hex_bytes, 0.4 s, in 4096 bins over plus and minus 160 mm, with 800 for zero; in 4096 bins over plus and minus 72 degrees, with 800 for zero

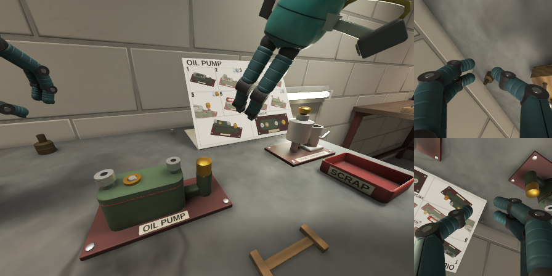R 81 37 238, -18 86 47, -64 26 -72, 29, tips 0 -24 145, 12 23 146, -12 22 147. L -324 38 257, -10 83 55, -31 50 -81, 23, tips 0 21 145, 12 -20 147, -12 -19 146. Base. Camera 1022, 0 39 92, 100 0 0

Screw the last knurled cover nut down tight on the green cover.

8547A78288277C77EFC51800800800800800800800800800800800800800800800D27800800800800800800800800800800800800
